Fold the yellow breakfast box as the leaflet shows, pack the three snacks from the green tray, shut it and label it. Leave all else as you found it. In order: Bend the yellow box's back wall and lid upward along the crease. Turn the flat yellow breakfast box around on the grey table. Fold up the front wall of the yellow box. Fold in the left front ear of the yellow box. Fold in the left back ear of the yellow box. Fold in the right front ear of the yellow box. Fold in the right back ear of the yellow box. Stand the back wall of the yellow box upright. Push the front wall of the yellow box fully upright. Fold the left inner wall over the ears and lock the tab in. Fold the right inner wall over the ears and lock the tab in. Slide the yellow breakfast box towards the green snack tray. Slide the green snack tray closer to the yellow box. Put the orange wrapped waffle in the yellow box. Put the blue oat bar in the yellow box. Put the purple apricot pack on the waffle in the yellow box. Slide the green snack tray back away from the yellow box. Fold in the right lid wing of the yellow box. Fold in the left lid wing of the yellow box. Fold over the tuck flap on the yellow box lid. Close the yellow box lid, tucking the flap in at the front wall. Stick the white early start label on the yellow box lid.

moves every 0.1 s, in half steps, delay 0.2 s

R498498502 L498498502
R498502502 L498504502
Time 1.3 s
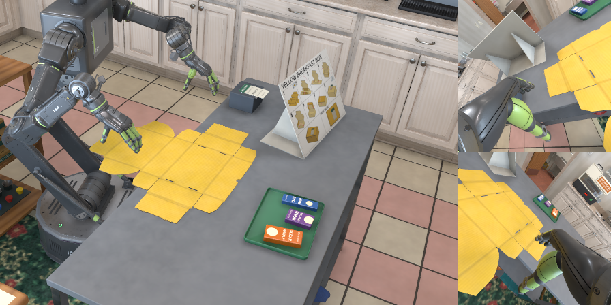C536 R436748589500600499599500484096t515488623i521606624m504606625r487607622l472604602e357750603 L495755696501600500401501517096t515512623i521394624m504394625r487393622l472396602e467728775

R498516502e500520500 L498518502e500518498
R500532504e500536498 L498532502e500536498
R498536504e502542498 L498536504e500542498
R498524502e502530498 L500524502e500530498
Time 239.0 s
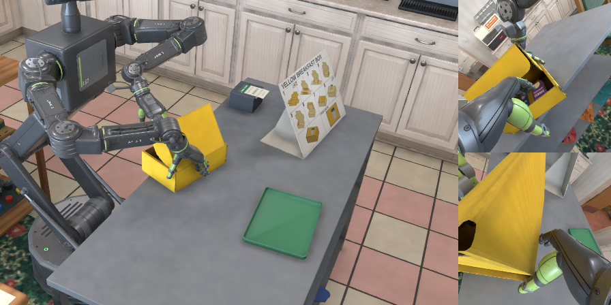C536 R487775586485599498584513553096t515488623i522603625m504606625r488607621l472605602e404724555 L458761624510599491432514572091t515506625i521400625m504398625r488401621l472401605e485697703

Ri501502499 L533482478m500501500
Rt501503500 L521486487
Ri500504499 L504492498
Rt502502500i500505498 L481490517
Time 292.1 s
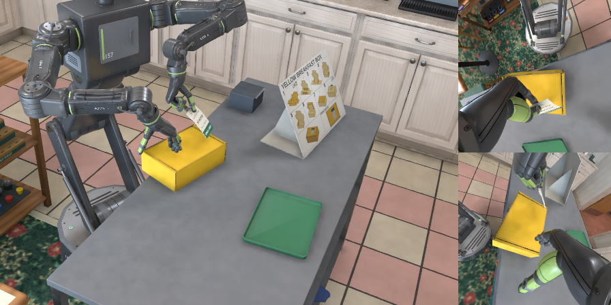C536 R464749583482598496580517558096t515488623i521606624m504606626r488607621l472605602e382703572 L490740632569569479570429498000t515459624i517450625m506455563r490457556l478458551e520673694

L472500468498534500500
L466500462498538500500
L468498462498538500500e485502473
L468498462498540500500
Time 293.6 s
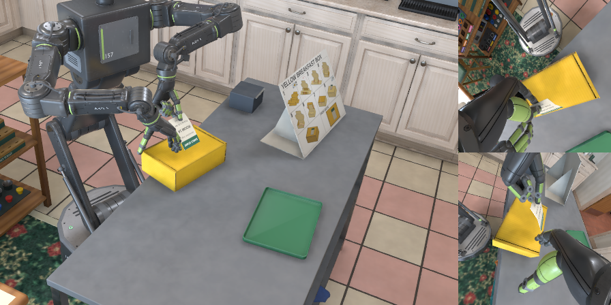C536 R464749583482598496580517558096t515488623i521606624m504606626r488607621l472605602e382703572 L479740618554568451563429470000t516459624i517449625m506455563r490457556l478458551e516675685

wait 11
L506522500
L510544497500500498500
L508552498
L500548504
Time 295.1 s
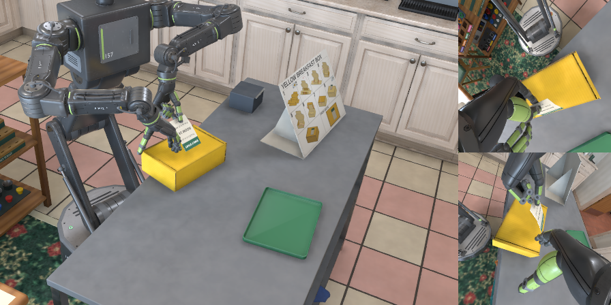C536 R463749583482598496580517558096t515488623i521606624m504606626r488607621l472605602e382703572 L480745618555568451563428470000t516459624i517449625m506455563r490457556l478458551e516678685

L493544510
L489538513
L487532513e498516494
L489530513e494510492
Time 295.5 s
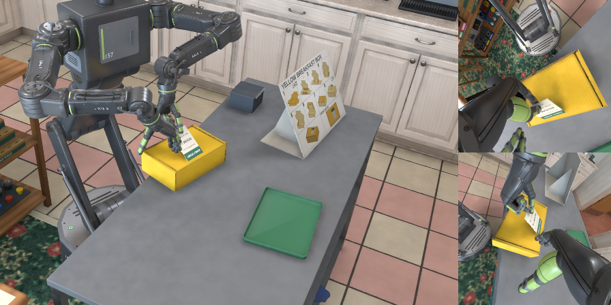C536 R464750583482598496580517558096t515488623i521606624m504606626r488607621l472605602e382703572 L479755619555568451563428470000t516459624i517449625m506455563r490457556l478458551e516684683

L491530512e494514492
L491526510
L494514508
hold
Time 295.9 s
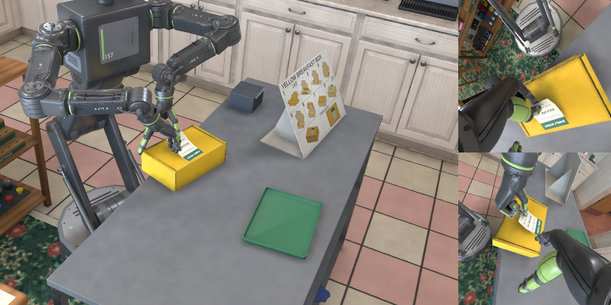C536 R463750583482598496580517558096t515488623i521606624m504606626r488607621l472605602e381703572 L477761620555568451563428470000t516459624i517449625m506455563r490457556l478458551e515686682

hold
L500498504
hold
hold
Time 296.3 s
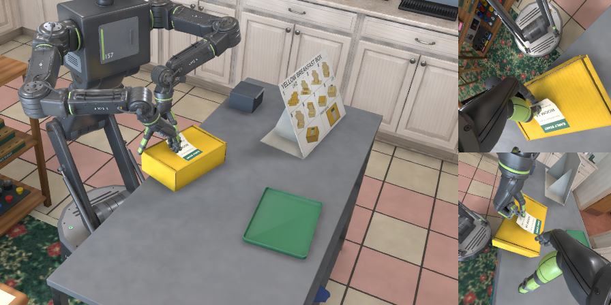C536 R464749583482598496580517558096t515488623i521606624m504606626r488607621l472605602e382703572 L477763621555568451563428470000t516459624i517449625m506455563r490457556l478458551e515687682

hold
hold
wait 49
R524514539 L496498506
R548530575 L490498507
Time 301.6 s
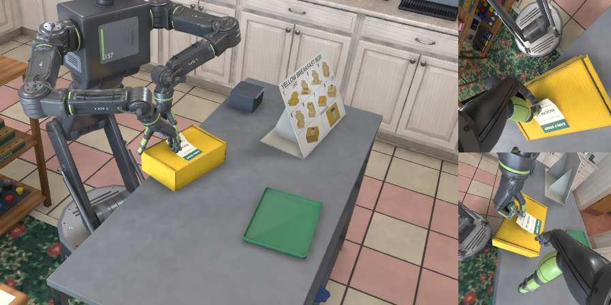C536 R464750583482598496580517558096t515488623i521606624m504606626r488607621l472605602e382703572 L477763621555568451563428470000t516459624i517449625m506455563r490457556l478458551e515687682

R559540589500498500500e559516513 L487498509
R554540579e559520517 L489498509
R533544552e539522514
R513548525
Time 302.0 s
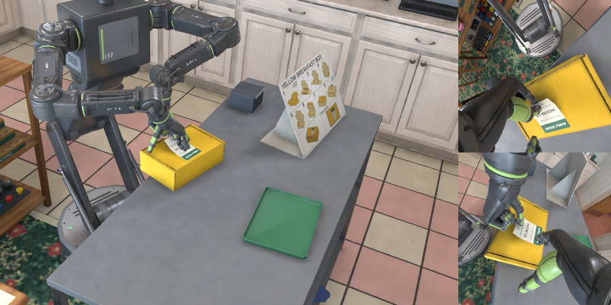C536 R473756597481598495579518558096t515488623i521606624m504606626r488607621l472605602e393706575 L475763622555568451563428470000t516459624i517449625m506455563r490457556l478458551e515687681

R496544502496500502500
R488534493494500504500 L498496502
R486532493494500508500m499502500
Rm499500502
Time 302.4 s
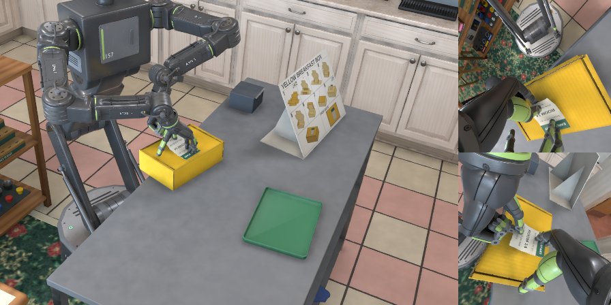C536 R476764602483598494579518558096t515488623i521606624m505606624r488607621l472605602e395709576 L474762622555568451563428470000t516459624i517449625m506455563r490457556l478458551e515687681

hold
hold
Rm498499503
Rm497499504
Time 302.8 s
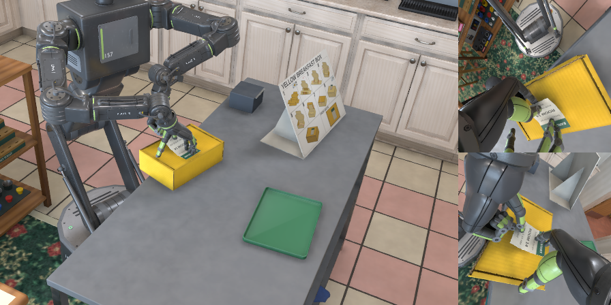C536 R476764601484599494579516558096t515488623i521606624m505607623r488607621l472605602e394710576 L474762622555568451563428470000t516460624i517450625m506455563r490457556l478458551e515687681

hold
hold
Rm497500503
Rm496500503
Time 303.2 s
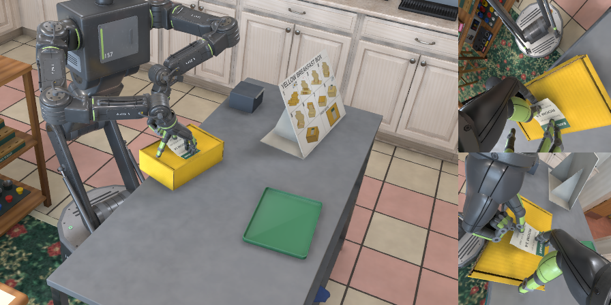C536 R476764601485599494579516559096t515488623i521606624m505606625r488607621l472605602e394710576 L474762622555568451563428470000t516460624i517450625m506455563r490457556l478458551e515687681

hold
hold
hold
hold
Rm496501502
hold
hold
Rm495501502
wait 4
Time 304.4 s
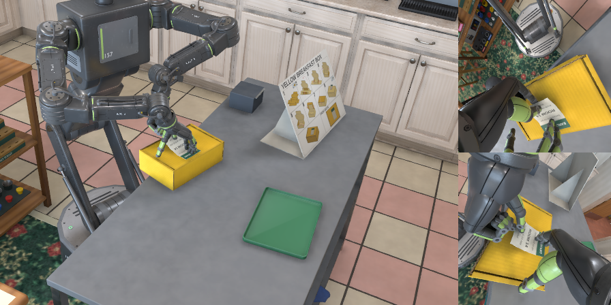C536 R476764602485599494579515559096t515488623i521606624m504606625r488607621l472605602e394710576 L474762622555568451563428470000t516460624i517450625m506455563r490457556l478458551e515687681

hold
hold
hold
hold
Lt504483493i502513494
hold
Rm496502501
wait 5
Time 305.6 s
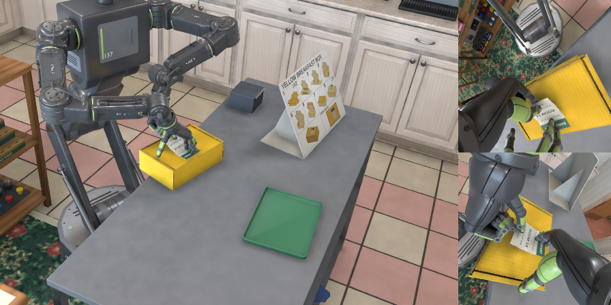C536 R476764601485599494579515559096t515488623i521606624m504607625r488607621l472605602e394710575 L475762622555568451563428470000t515459624i517449625m506455563r490457556l478458551e515687681

hold
hold
hold
hold
Rm496501502
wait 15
Rm496502503
hold
hold
hold
Rm496502501
hold
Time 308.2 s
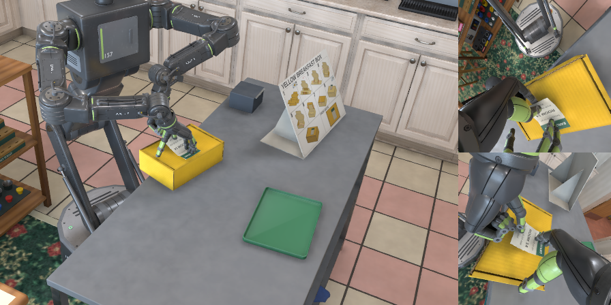C536 R476764601485599494579515559096t515488623i521606624m504606626r488607621l472605602e393710575 L475762622555568451562428470000t515459624i517449625m506455563r490457556l478458551e515687681

hold
Rm496502500
hold
hold
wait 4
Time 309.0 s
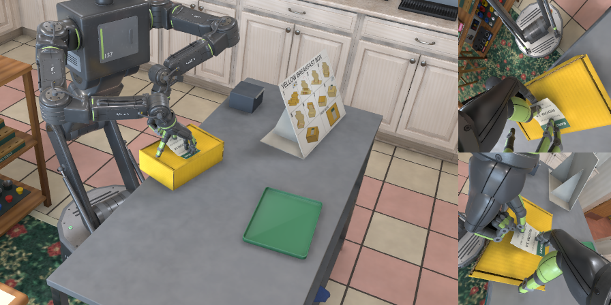C536 R476764601485599494579515559096t515488623i521606624m504607625r488607621l472605602e394710575 L475762622555568451563428470000t515459624i517449625m506455563r490457556l478458551e515687681

hold
Rm496501502
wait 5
Rm496501503
Lt502491496i501507497
Lt500499500i500501500
Lt500502500i500498500
Lt500504500i499496500
Lt501509500i499489500m500500502r500501502l500501501
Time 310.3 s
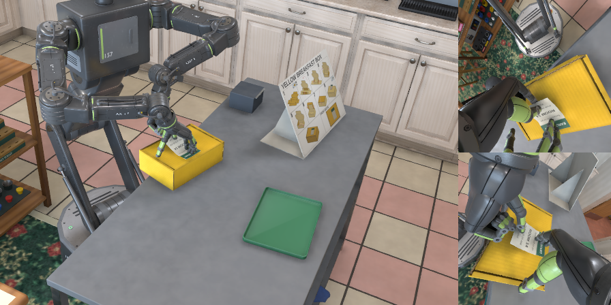C536 R476764601485599494579515559096t515488623i521606624m504606626r488607621l472605602e394710575 L474762622555568451563428470000t515460624i517449625m506455563r490457556l478458551e515687681

Rm496502501 Lt500509500i498487500m500502504r500502504l500501503
Lt500506501i499487500m500502507r500503505l501502506
Lt500502500i499490499m500501504r500501506l501501504
L489496509i499493500m500500502
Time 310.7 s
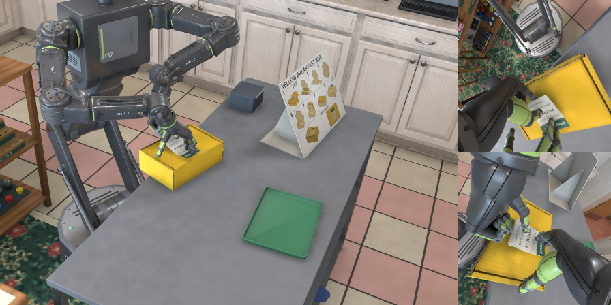C536 R476764601485599494579515559096t515488623i521606624m504606626r488607621l472605602e393710575 L475763622555568451562428470006t515469624i516439625m506456566r490458558l478459553e515687681

L477496521m500500502r500499503l500500502
L464496530r500500502
L454494538m500500502r500500502
Rm494504501 L452494540504502502500m500500502l500500501
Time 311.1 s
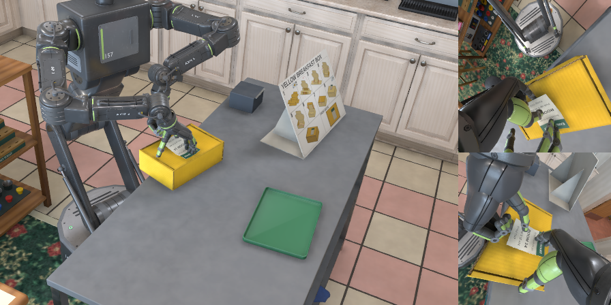C536 R476764602485599495579515560096t515488623i521606624m506605625r488607621l472605602e393710575 L473762624556567451562427471008t516469624i515436625m506457570r490459564l478460557e515687681

Rm493504501 L454494540504504500500i499498501m500500502r500501501l500500501
L468500534506506496500i500504500m500500502r500501501
Rm496500502 L472508539513512491500i500505500m500500502
L476520541515514487500l501501501
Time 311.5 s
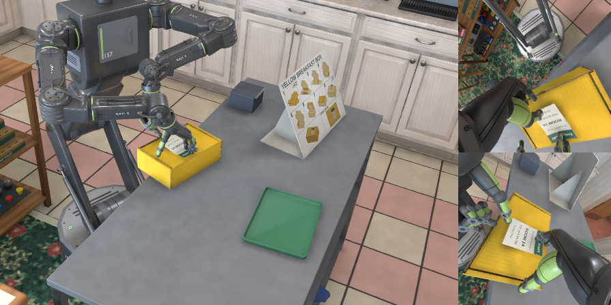C536 R476764602485599494579515559096t515488623i521606624m503609625r488607621l472605602e393710575 L465762631555568451561428469010t516470624i515432625m507457572r490460566l478460558e513687679

L482534531513512489500
Rm496499502 L491548520508508494500
L500556506
R486530499495500514500 L508554496
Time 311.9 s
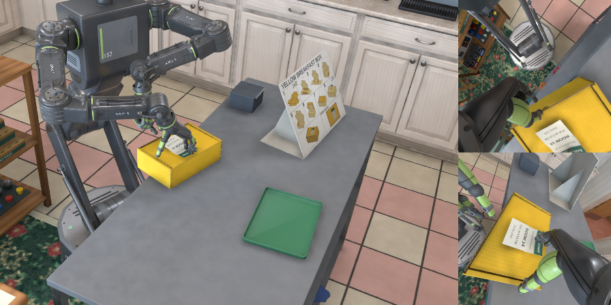C536 R476764602485599494579515559096t515488623i521606624m503608625r488607621l472605602e393710576 L459769638556568452552427456008t515470624i515436625m507457574r490460566l479461559e507690672

R471530511497494512500m497498502 L517544487
R459530520499488510500 L519528487
R452528530499486510500m502495503 L512512493t499502501
R450526535501484510500m505492504 Lt499506502
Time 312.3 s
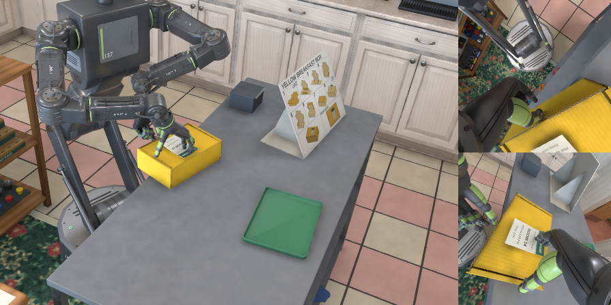C536 R473765603488599495577513562096t515488623i521606624m497612624r486607621l472605602e390711575 L461778637556568453552427455003t516464623i515436625m507457574r490460566l479461559e507696672

R450524535501482510500m506490504 Lt498509503
R464512530501484510500m508487504 Lt498511503
R493492520501492510500m509485504 Lt498512503
R530478506499502510500m508485503 L506500496t498513503
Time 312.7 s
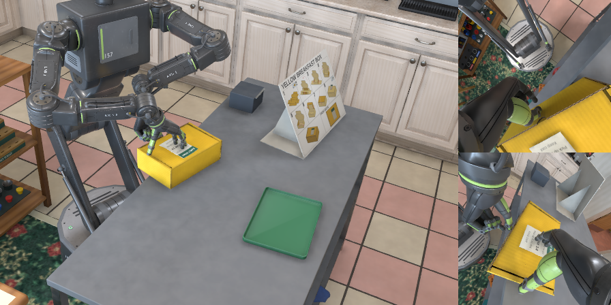C536 R466765609491600497571509569096t515488623i521606624m498613624r487606622l472605602e384713574 L461779636555568453552427455002t516463623i515436625m507457574r490460566l479461559e507696672

R567476491495514512500e574478510 Lt499510501
R573490488491518512500m500503499e577478514 Lt499506501
R553506489491514510500m499507498
R525516487492508506500 Lt500502500
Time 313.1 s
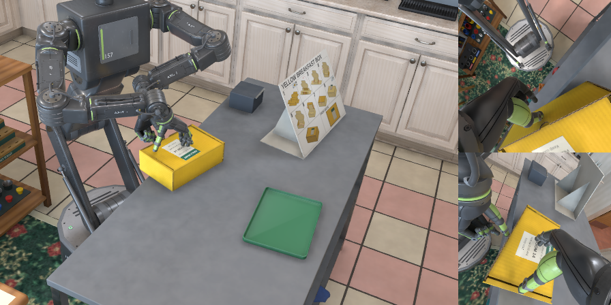C536 R474762608485599497575514565096t515488623i521606624m506599627r488607621l472605602e392711575 L462779636556568453552427456012t514474625i515436625m507457574r490460566l479461559e507696672

R505524488494502506500 Lt501500499
R488530495496498504500m498503500 Lt501496499
R472530509498494502500m497503501 Lt501495499
R459528522500490502500m497503502 Lt501495499
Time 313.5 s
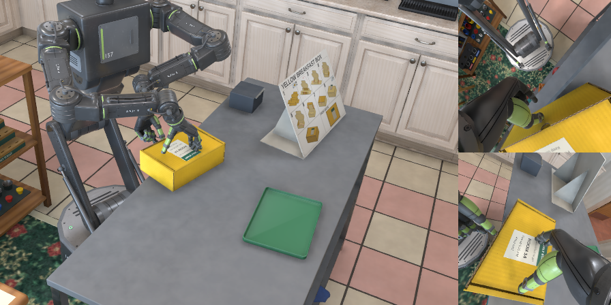C536 R480764606482598493577519561096t515488623i521606624m507604624r488607621l472605602e400709577 L462778636556568452552427456014t514476625i515436625m507457574r490460566l479461559e507696672

R452526530502486504500
R448526535504484504500m502499503 Lt500498500
R448524539504484506500
R458512530502488506500m504495503
